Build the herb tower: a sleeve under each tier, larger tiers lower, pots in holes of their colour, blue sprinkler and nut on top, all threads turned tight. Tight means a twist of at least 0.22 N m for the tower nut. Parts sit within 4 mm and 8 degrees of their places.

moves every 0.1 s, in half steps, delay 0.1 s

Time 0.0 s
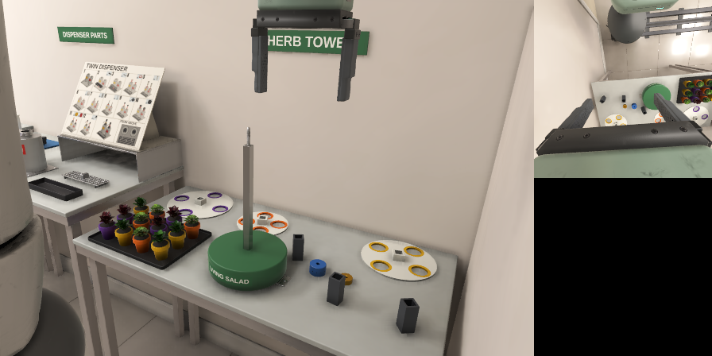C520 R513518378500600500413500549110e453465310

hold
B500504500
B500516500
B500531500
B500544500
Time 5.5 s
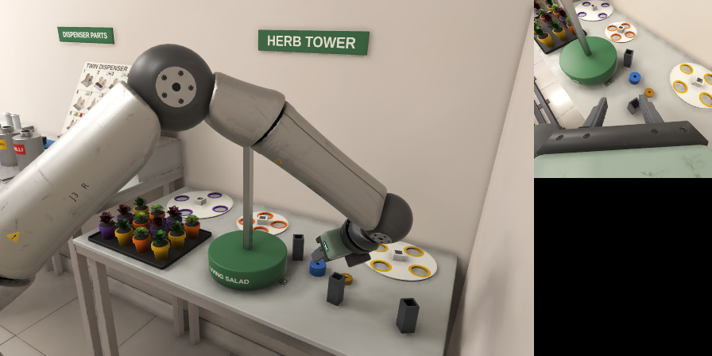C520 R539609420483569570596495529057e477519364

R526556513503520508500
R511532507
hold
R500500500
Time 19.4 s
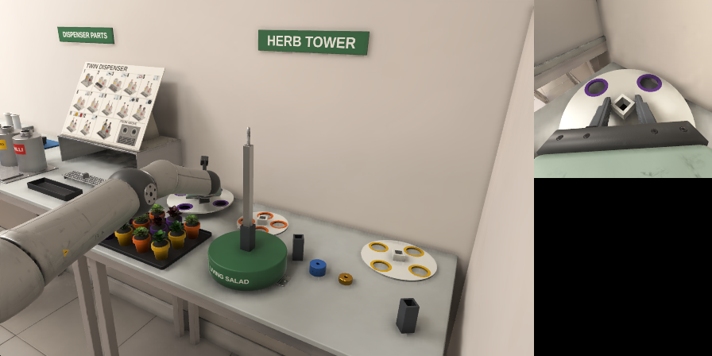C520 R446629553476550583596500528042e435572422

R510440479
R515422468
R519400456
R524390447e501384458
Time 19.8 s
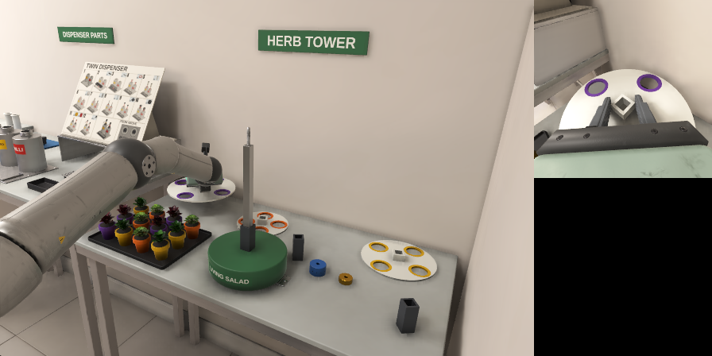C520 R448616548476550583596500528042e437555419

R528390441500500500500e497390452
R531392436
R533394434
R535396432
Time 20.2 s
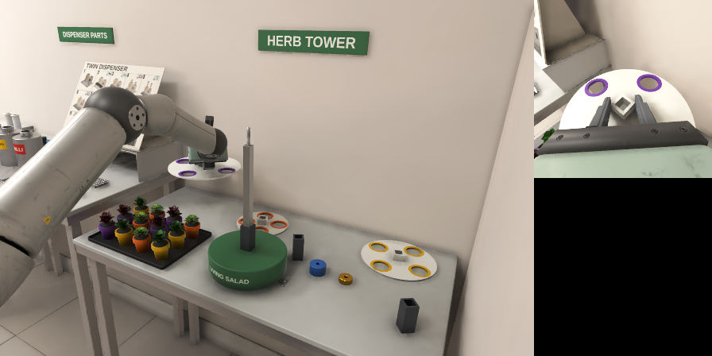C520 R454592536476550583596500528042e437530408

R534398428
R536400424
R538404421
R540408421
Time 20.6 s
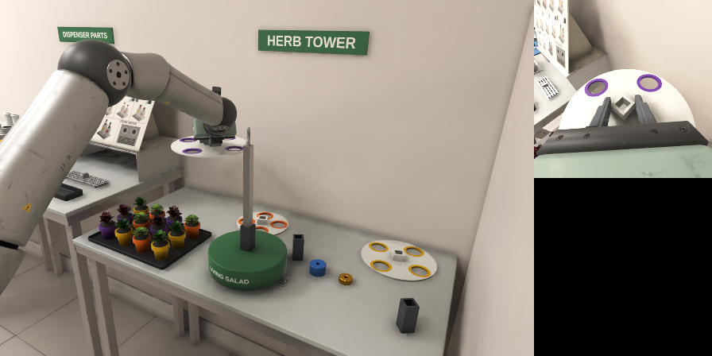C520 R462570520476550583596500528042e437512394

R541410417
R543414413
R544420409
R548426404
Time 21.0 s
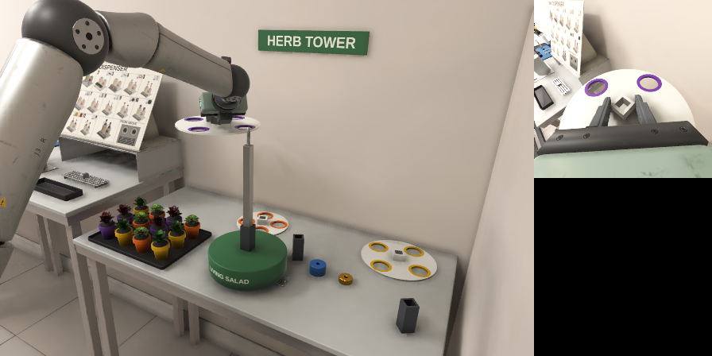C520 R470550502476550583596500528042e436500379

R550432402
R551442398
R553456394500502500500
R552480392
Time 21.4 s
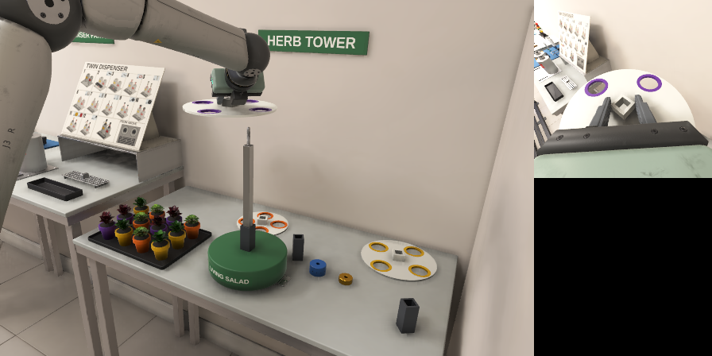C520 R482534478476550583596500528042e434491362

R551504398
R536528428
R520540462
R509530487
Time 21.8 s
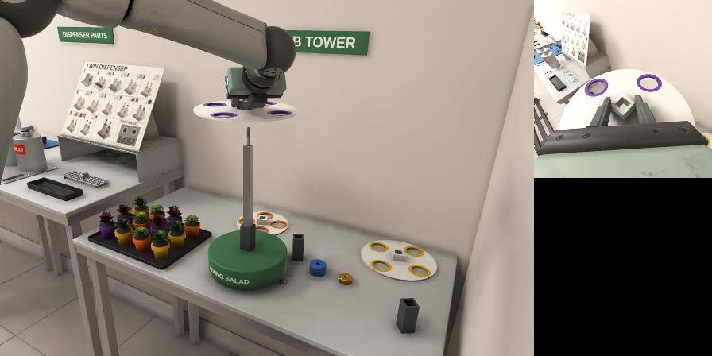C520 R491537459477550584596500527042e435489356

hold
R502500498
hold
hold
hold
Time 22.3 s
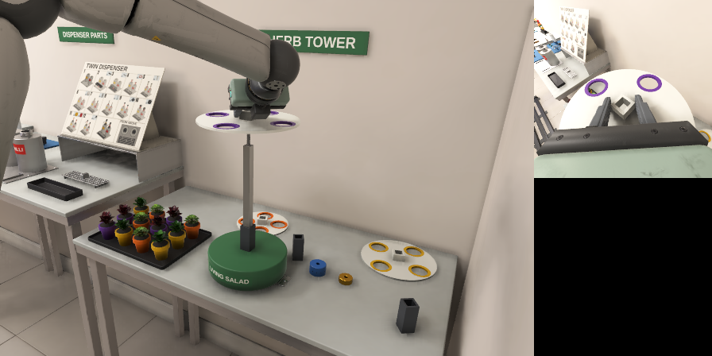C520 R492539458477550583596500527042e435489356

R500528500
R500554502
R500562502500500502500
R500556500
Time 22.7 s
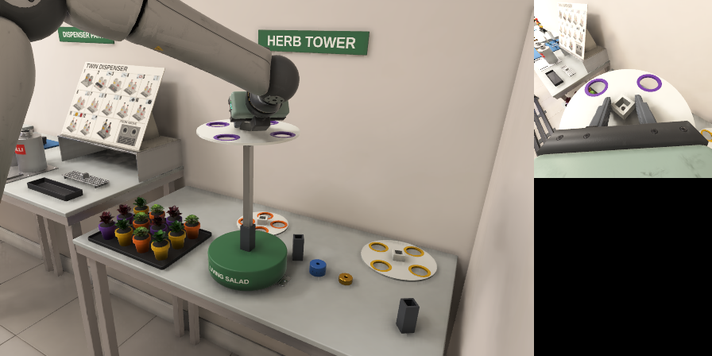C520 R492549458476550583596500527042e437490358

R498540500
R498528500
Re501502510
R500506502
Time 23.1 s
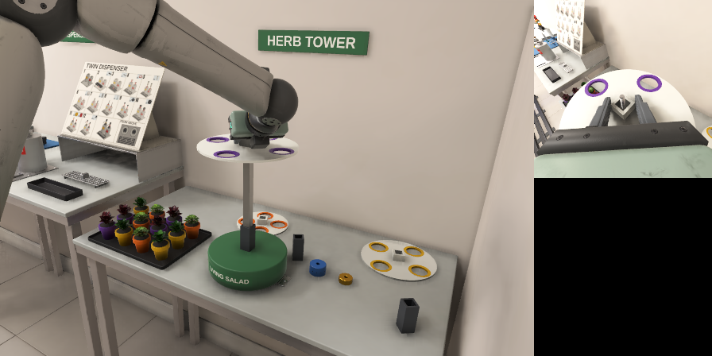C520 R492555458476550583596501527042e438491360

hold
hold
R500524500
R500554500
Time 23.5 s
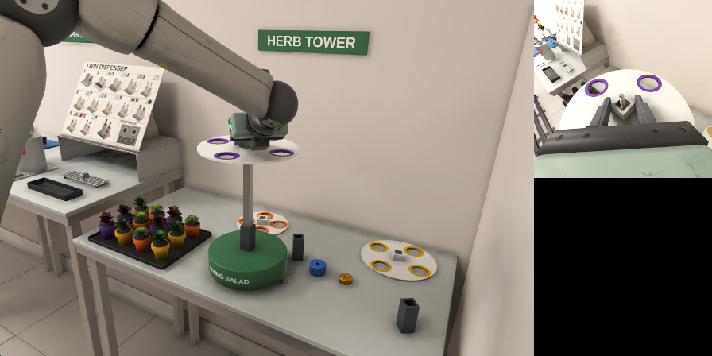C520 R491557458476550583596500527042e439491360

R502574500
R500582500
R500586500
R500588500
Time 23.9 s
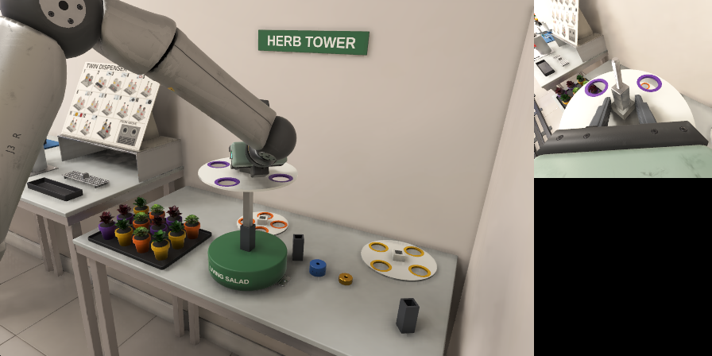C520 R491572458476550583596501527042e442494364

R500588500
R500588500
R500586500
R500580500
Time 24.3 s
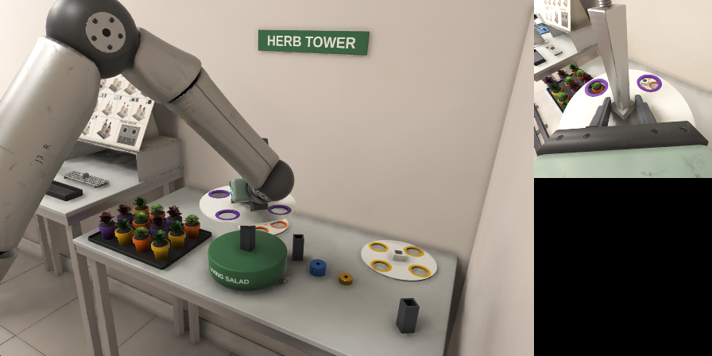C520 R491594458476550583596501527042e452502372

R502562500
R502542500
R500520500
hold
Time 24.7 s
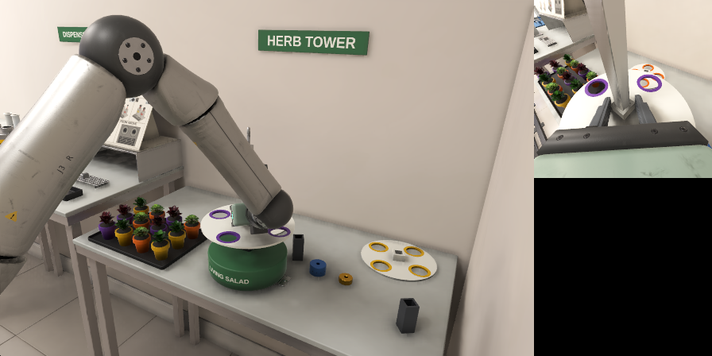C520 R492604458476550583596500527042e456507375

hold
R500502500500498500512
hold
R500500500
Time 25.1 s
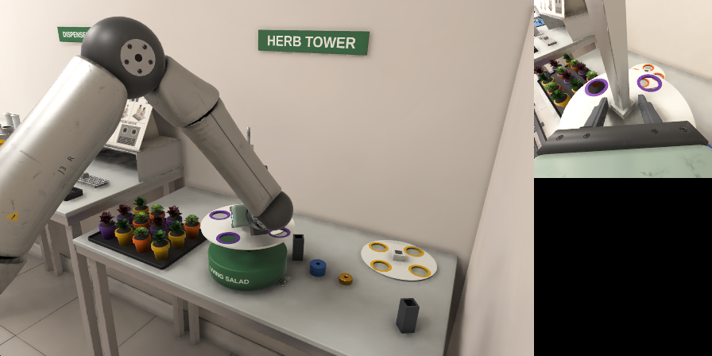C520 R492604458476550583596500528054e456507376

hold
R503490490
R508476467e488484483
R510460449
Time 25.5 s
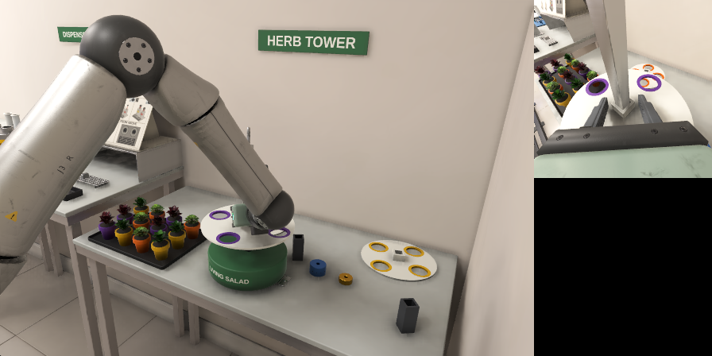C520 R492603456475550583596500528054e456507375

R508448443
R488452449496500498500
R454468465490498497500
R418488487483496496500
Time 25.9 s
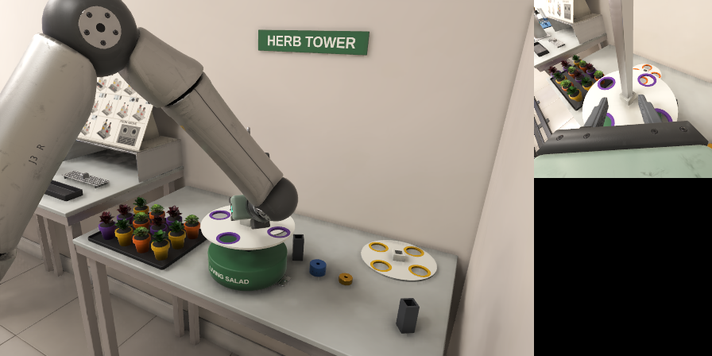C520 R489593444476553581596500528054e448497365

R394504508479496492500
R384516523477496492506
R383522533477494492500
R390524538479494492500
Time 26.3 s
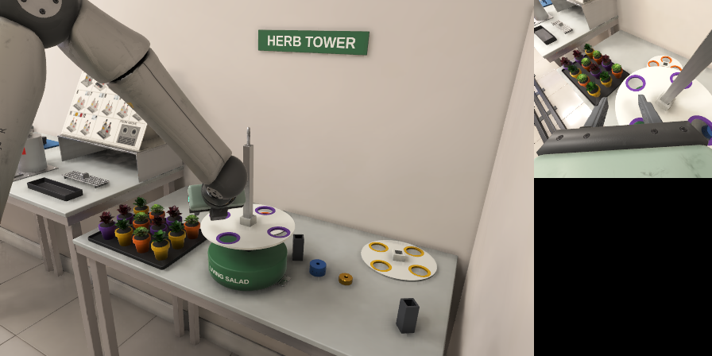C520 R465595448477566571595500532054e434491362

R390522544479496492500
R390522546479496494500
R391522550481496494500
R395522552481496494500
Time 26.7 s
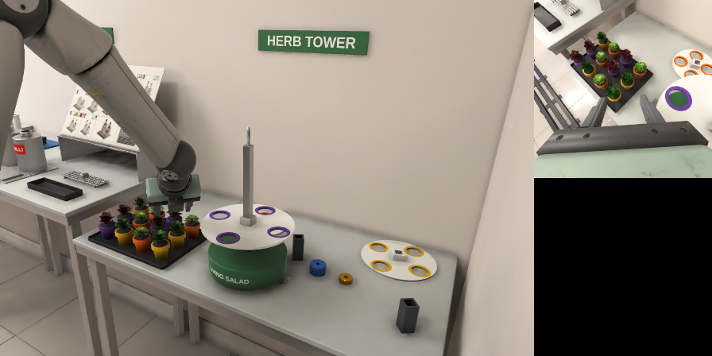C520 R443600457478576561594500534060e427490364

R401522553481496494500
R403520555483496494500
R403520555483498494500
R404522557483498494500
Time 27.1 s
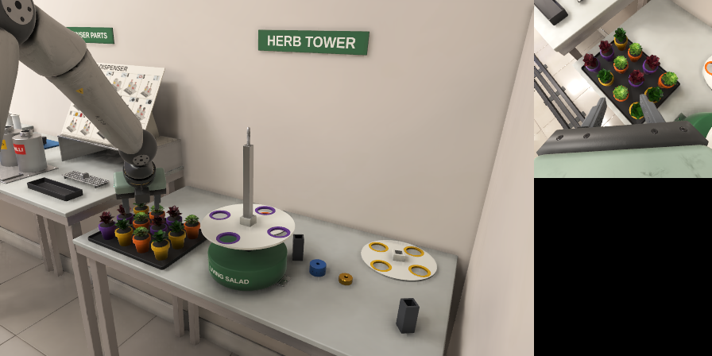C520 R419605470481586548593500537060e414494376

R402524561483498494500
R404526563485498496500
R405530565490498497500
R424536555
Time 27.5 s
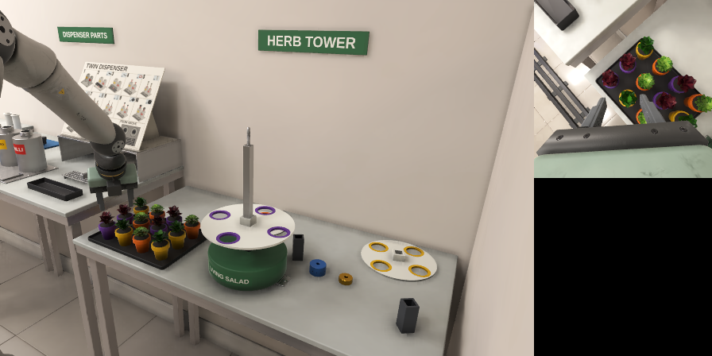C520 R400610482483591538592500539060e402501386

R448538538
R474528521
R489514509
hold
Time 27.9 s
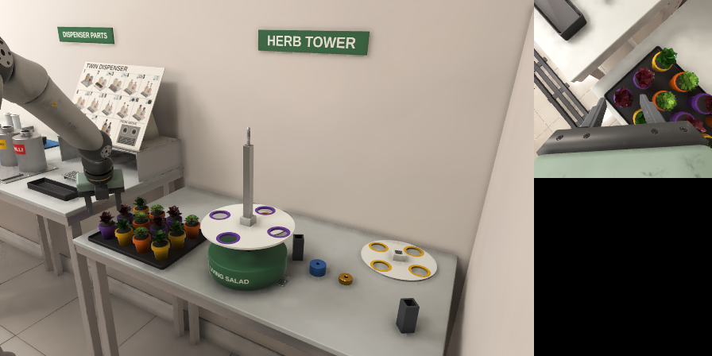C520 R390617489484591537592500539060e394510394

hold
hold
hold
R500524504
R499550506
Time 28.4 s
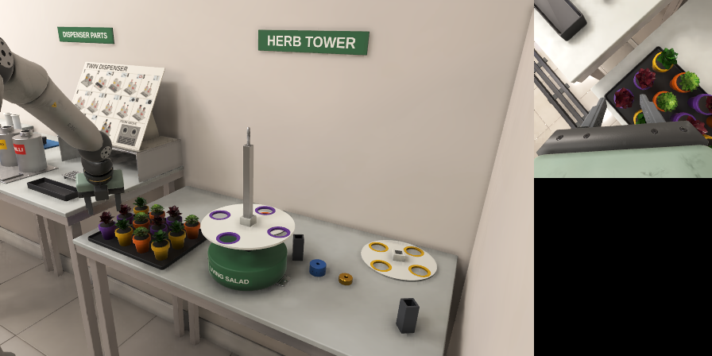C520 R390618489484591538592500539060e394510395

R497558508
R499548506
R498530504
hold
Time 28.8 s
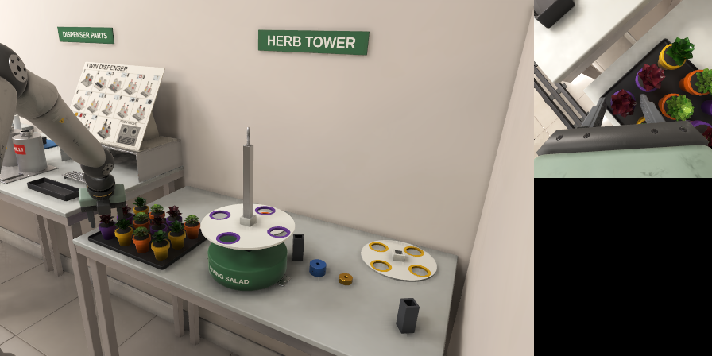C520 R390629491484591537592500539060e395515400

hold
R500500500500500498482
hold
hold
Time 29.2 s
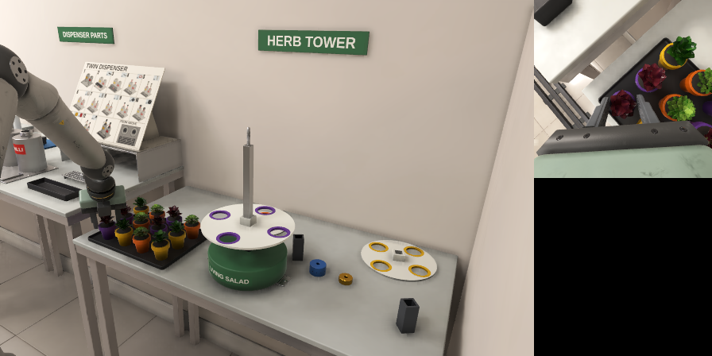C520 R389629491484591538592500539046e394516400

hold
hold
R500500500500500500495
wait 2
R500472500
R504440500
R514410500
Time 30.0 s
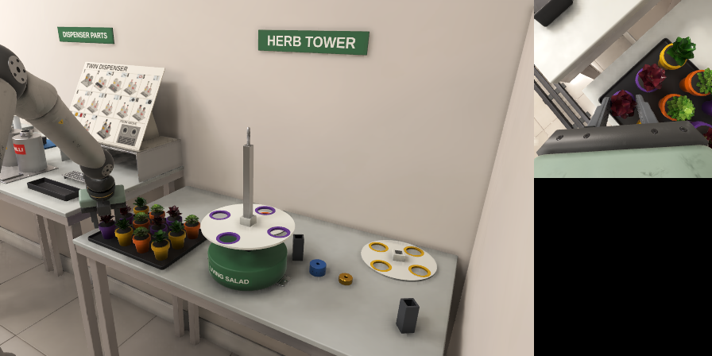C520 R389627491484591537592500539046e394515400

R531396505
R553394508500496500500
R574404510500492500500
R592420510498490502500
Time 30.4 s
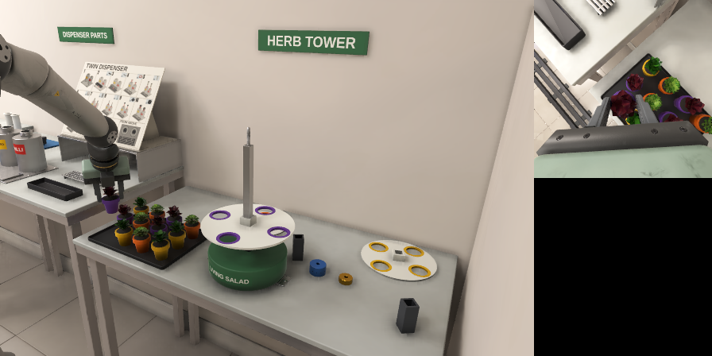C520 R396605492484591538591499540046e396507392

R602432511500486500500
R610446510500482500500
R614456508500482500500
R617466505500482500500
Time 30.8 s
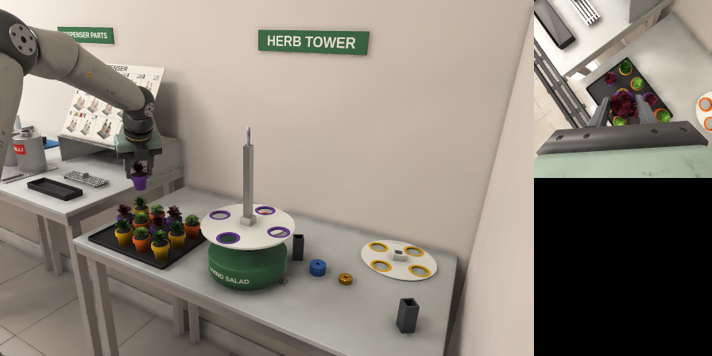C520 R421589494479591535586500551046e411506392

R619472501500482500500
R621476499500482500500
R622482497500482500500
R622486493500480500500
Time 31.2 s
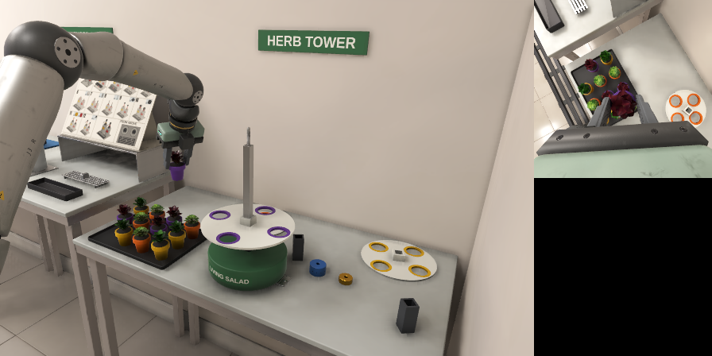C520 R447583495475592531578500563046e426512397

R621490487500480500500
R621496481500480500500
R620500475500480500500
R619506465500478500500
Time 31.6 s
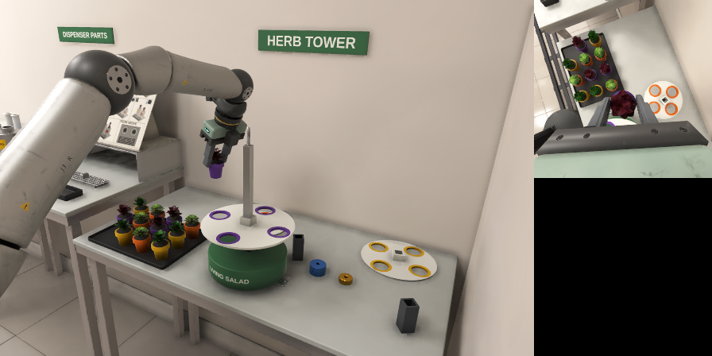C520 R471581492471592527569500573046e440520400

R612512455502478502500
R596528443502478502500
R577542435500478500500
R545550451500484498500e519506492
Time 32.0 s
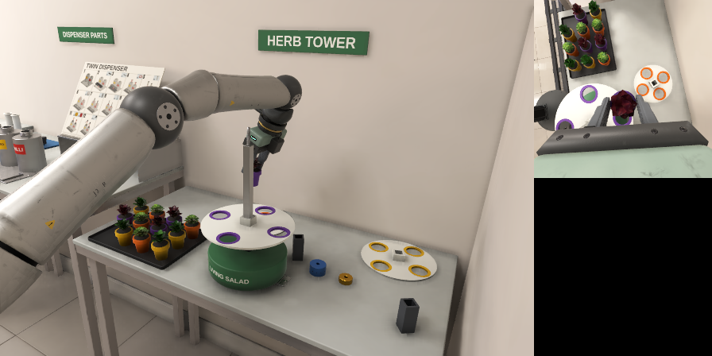C520 R497585480465591522554500584046e460533398

R519548472
R503530488498498500500
hold
hold
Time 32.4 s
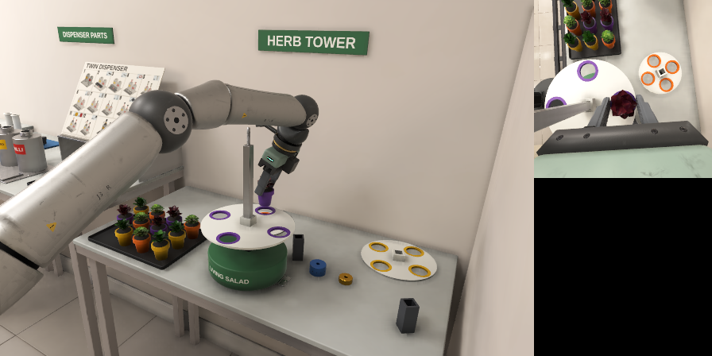C520 R501593475464591520549500587046e460532398

hold
hold
R500520500500500498500
R502538500
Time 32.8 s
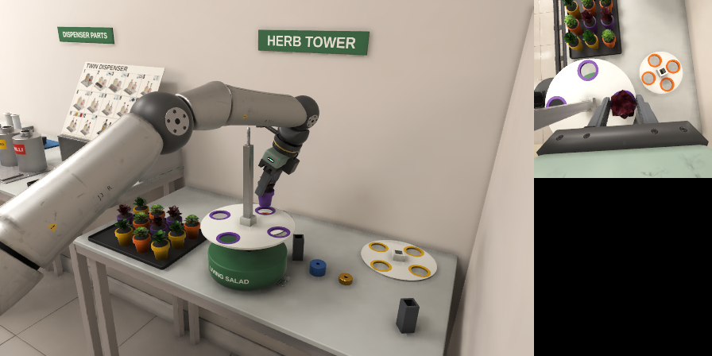C520 R502595475465592520549500587046e460533398

R500544500
R500540500
R498532500
R500524500
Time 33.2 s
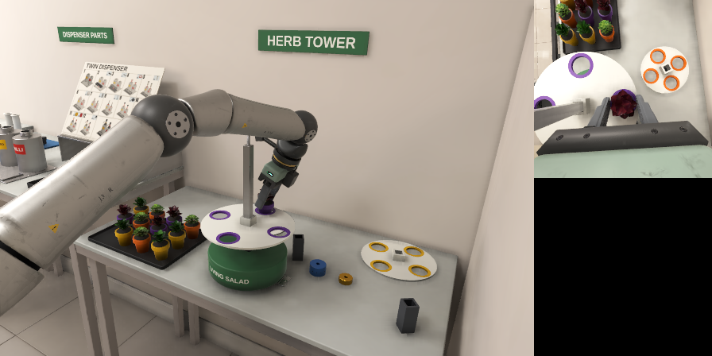C520 R502604475465592520549500587046e460534399

R500512500
hold
hold
hold
R500500500500500500513
